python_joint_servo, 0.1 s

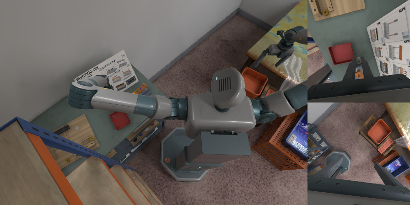R joints -13 137 4 121 -52 59 -153, 452 -414 314, 0 0 -100, 0 -100 0, 128. L joints 16 128 -61 122 108 -40 118, 243 641 153, -1 1 -100, 87 50 0, 21. Torso joints 753. Base. Camera -273 287 1253, 42 4 -91, 4 -100 -3
right.servo_j([-0.226, 2.398, 0.071, 2.106, -0.908, 1.026, -2.667])
right.gripper.move(0.128)
left.servo_j([0.277, 2.229, -1.067, 2.136, 1.881, -0.702, 2.063])
left.gripper.move(0.021)
torso.move(0.753)
base.move(0.000, 0.000, 0.000)

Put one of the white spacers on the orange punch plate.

right.servo_j([-0.226, 2.397, 0.071, 2.106, -0.907, 1.026, -2.668])
left.servo_j([0.186, 2.249, -0.901, 2.273, 1.812, -0.697, 2.296])
left.gripper.move(0.000)
